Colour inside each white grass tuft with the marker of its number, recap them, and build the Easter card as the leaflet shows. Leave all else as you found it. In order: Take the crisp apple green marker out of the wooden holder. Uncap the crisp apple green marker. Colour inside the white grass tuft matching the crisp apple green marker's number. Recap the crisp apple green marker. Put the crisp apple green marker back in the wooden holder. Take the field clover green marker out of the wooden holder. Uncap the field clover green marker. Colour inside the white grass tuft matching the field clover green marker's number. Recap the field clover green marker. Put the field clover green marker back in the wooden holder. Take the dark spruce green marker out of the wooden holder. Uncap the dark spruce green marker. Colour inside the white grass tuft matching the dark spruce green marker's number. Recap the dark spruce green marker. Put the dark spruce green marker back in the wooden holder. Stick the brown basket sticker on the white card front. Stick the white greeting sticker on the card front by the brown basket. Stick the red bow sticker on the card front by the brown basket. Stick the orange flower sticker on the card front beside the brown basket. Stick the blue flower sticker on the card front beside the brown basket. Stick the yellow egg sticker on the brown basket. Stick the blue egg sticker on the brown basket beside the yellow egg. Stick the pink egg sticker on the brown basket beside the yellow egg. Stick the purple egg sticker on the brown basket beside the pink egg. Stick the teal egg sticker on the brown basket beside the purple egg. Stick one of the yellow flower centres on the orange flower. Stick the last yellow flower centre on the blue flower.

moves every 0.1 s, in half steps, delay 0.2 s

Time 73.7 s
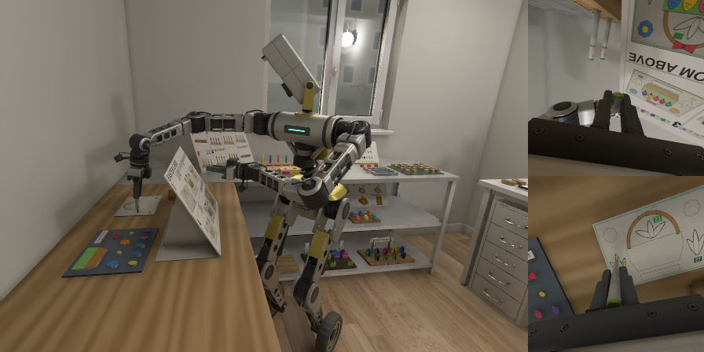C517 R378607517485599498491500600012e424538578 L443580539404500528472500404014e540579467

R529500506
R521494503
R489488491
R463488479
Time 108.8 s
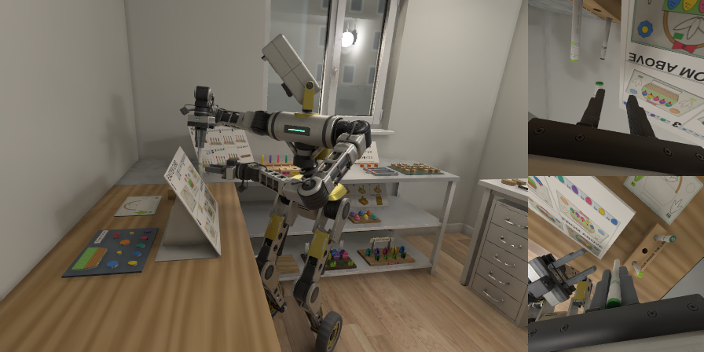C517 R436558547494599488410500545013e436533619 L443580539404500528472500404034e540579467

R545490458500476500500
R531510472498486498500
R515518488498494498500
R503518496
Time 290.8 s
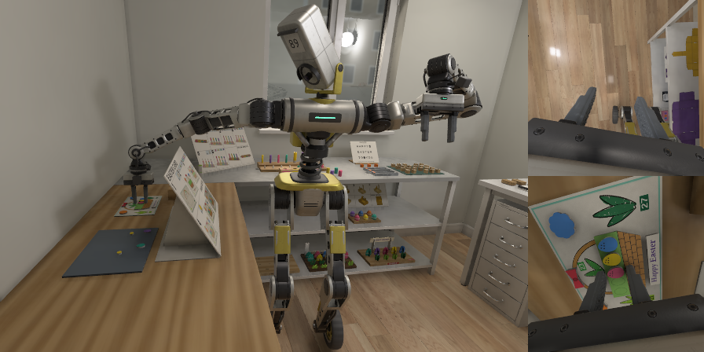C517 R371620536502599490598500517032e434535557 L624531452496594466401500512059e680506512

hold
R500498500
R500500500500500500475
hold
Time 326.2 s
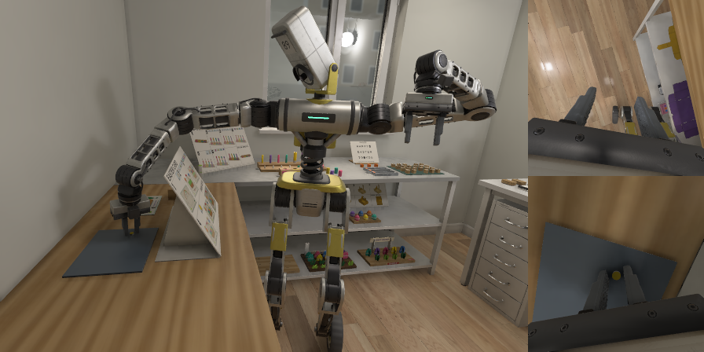C517 R389622472487598516578500562024e423530518 L604531439489594468406500533059e672506485

hold
hold
hold
R500500500500500500497
hold
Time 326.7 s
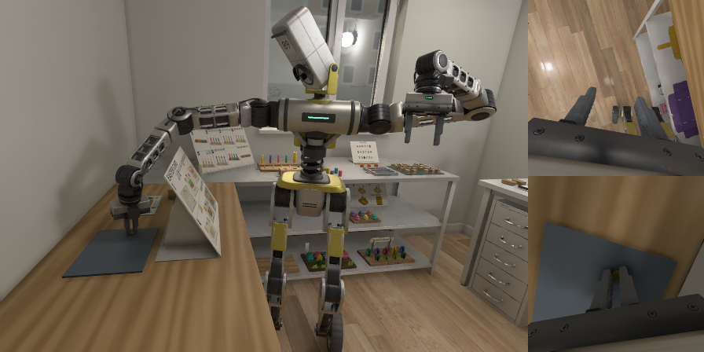C517 R389622472487598516578500562012e423530518 L605531439489594468406500533059e672506485

hold
R500492500
R499482504501500498500
R488472514503500493500
R475466531507500488500
R458472550507500481500
R448484565509498478500
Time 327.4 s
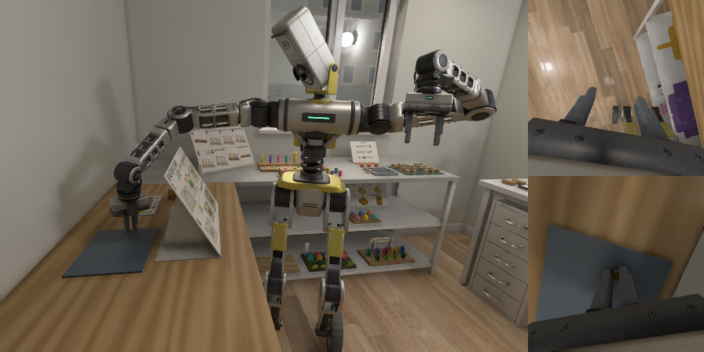C517 R387618474491598518578496562012e422529520 L605531439489594468406500533059e672506485

R444498579506498481500
R447508584502500484500
R449510589500500489500
R453510591499498493500
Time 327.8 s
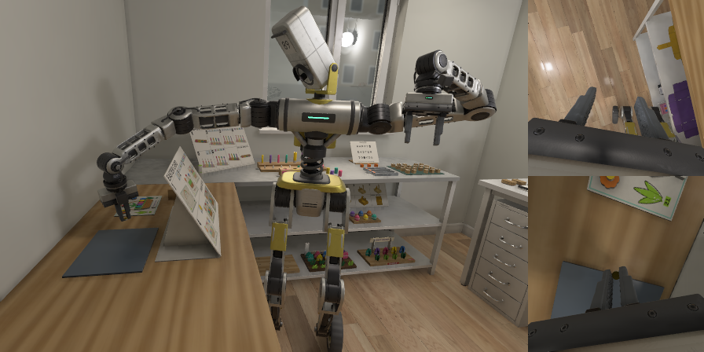C517 R376615489505597522576482562012e423532520 L604531439489594468406500533059e672506485

R456504594496500499500
R457502595495500502500
R461500596496500505500
R465500598494500509500
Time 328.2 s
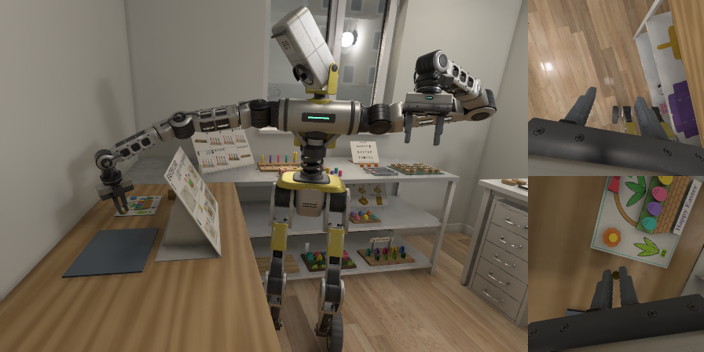C517 R366617509509598520575480563012e422535525 L604531439489594468406500533059e672506485

R469500599496500511500
R472500601497500514500
R477498601498498516500
R481496600499498519500
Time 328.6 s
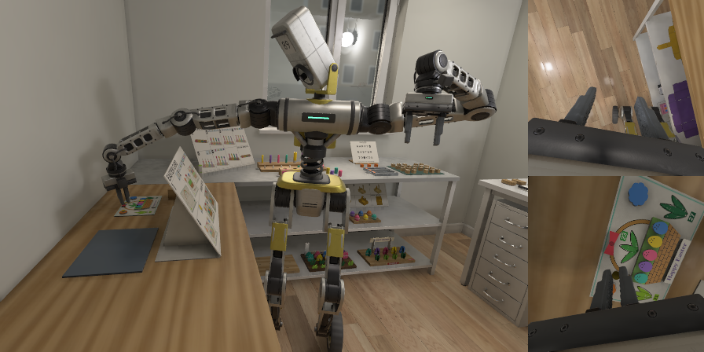C517 R359617530502599517576487564012e422531537 L605531439489594468406500533059e672506485

R486496587500500517500
R492500568501500513500
R496506542501500509500
R498508521
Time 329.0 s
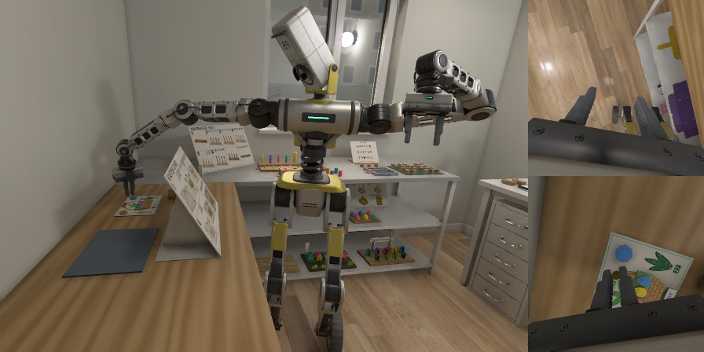C517 R355616550490598516577498564012e422523546 L605531439489594468406500533059e672506485

hold
R500502500
hold
hold
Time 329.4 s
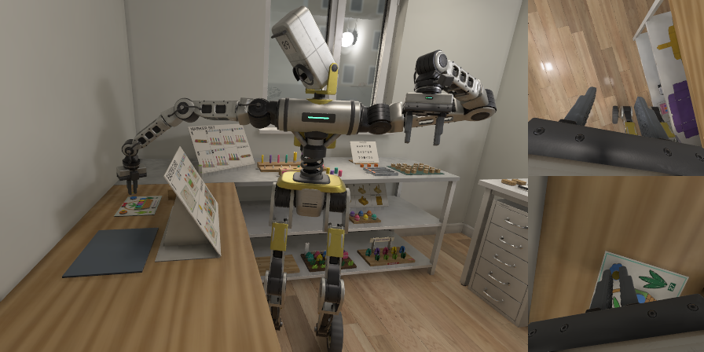C517 R355617554487598516577500564012e422523546 L605531439489594468406500533059e672506485

hold
R500506500
R500510500
R500514500
R500516500
R500514500
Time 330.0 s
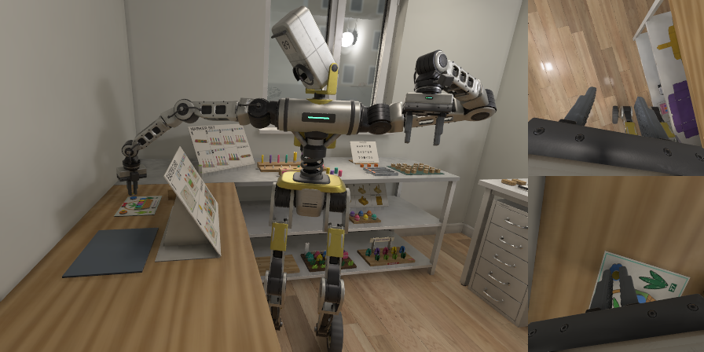C517 R355619554487598516577500564012e422525545 L604531439489594468406500533059e672506485

R500508500
hold
R500502500500498500508
hold
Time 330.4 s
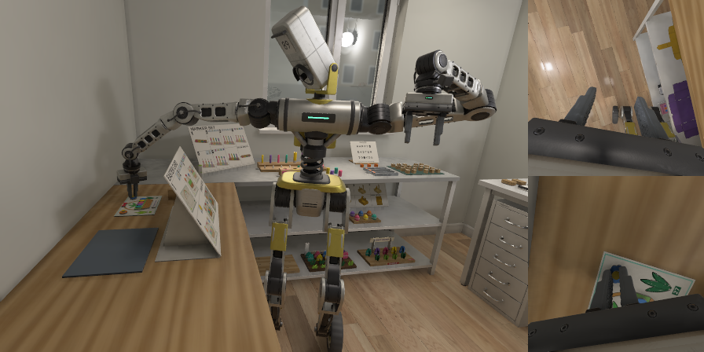C517 R355621554487598516577500564012e422527544 L604531439489594468406500533059e672506485

R500500500500500500500
hold
R499496502
R497484507
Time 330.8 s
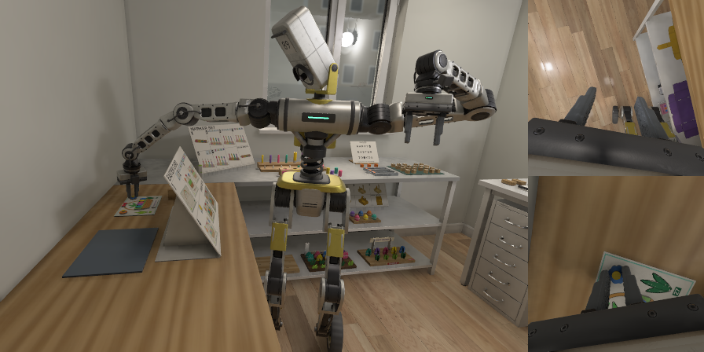C517 R355621554487598516576500565020e422527544 L604531439489594468406500533059e672506485

R494472510
R495478507
R497492501
hold
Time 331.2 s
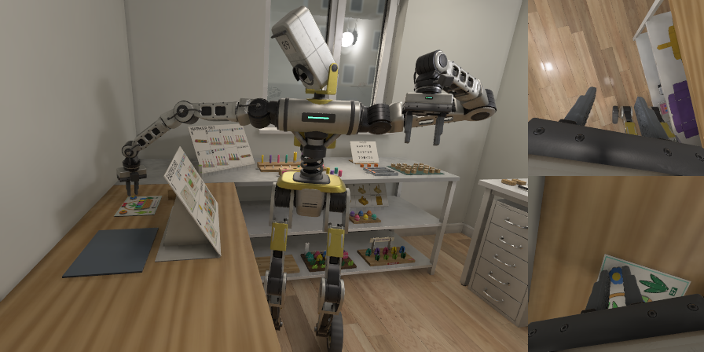C517 R354617556487598516576500564020e422524546 L605531439489594468406500533059e672506485

hold
hold
R500500500500500500480
hold
hold
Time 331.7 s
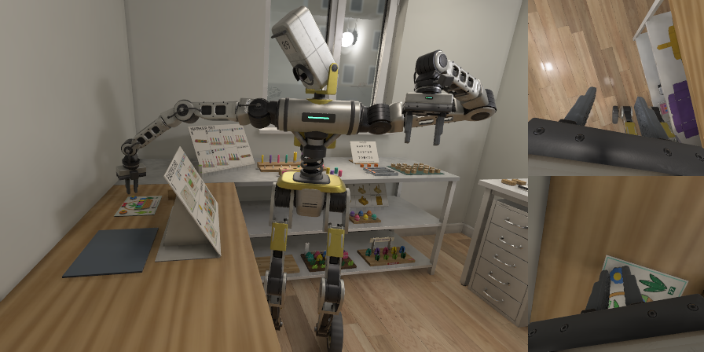C517 R354617556487598516576500564020e422524546 L605531439489594468406500533059e672506485

hold
R500506500
R500516500
R500520500
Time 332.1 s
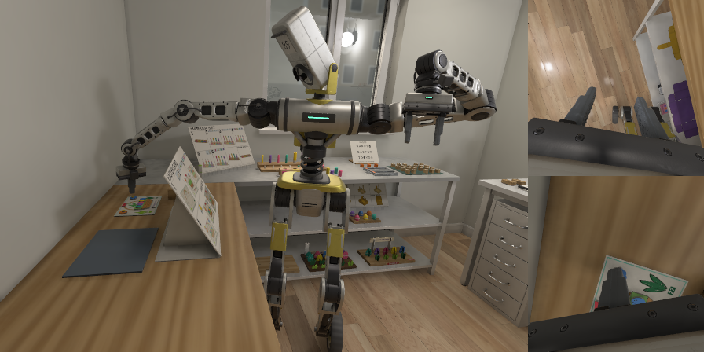C517 R354617556487598516576500564000e422525545 L605531439489594468406500533059e672506485

R500516500
R500510500
hold
R501508498
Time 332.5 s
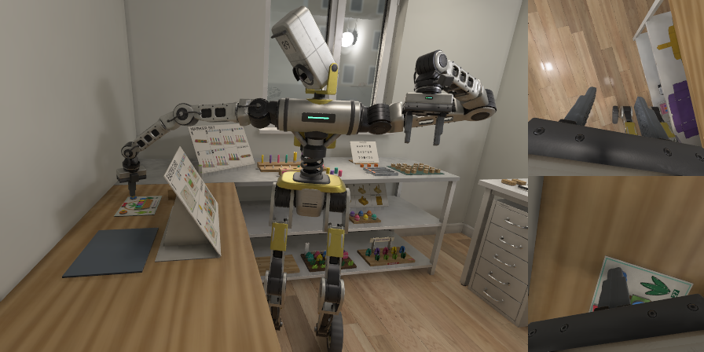C517 R354620556487598516576500564000e422528543 L605531439489594468406500533059e672506485

R501508498500500500500
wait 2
R501500498
R501492498
R501484498
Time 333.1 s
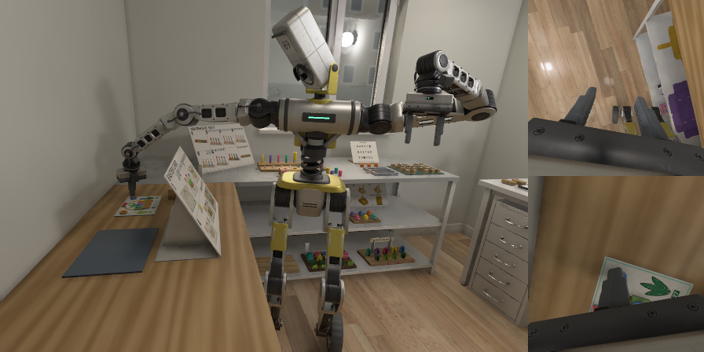C517 R354620556487598516576500564000e422527544 L605531439489594468406500533059e672506485

R501474496500500500512
R504460484
R506446468500500500540e506458539
R508436449500500500540
